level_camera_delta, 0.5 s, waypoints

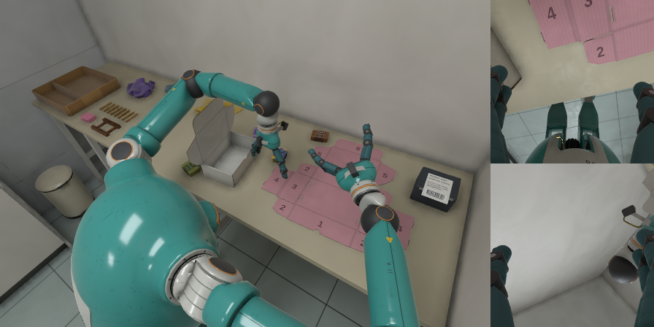R 202 494 537, -12 -6 99, -88 48 -8, 126, tips 0 -75 146, 12 74 147, -12 74 147. L 20 663 647, 0 100 0, 61 0 -79, 126, tips 0 75 145, 12 -74 147, -12 -74 147. Base. Camera 855, -7 71 70, 100 10 0

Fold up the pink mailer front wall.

R430560520484451429500t500500500i500500500m500500500 L500501500500500500500 B500500500
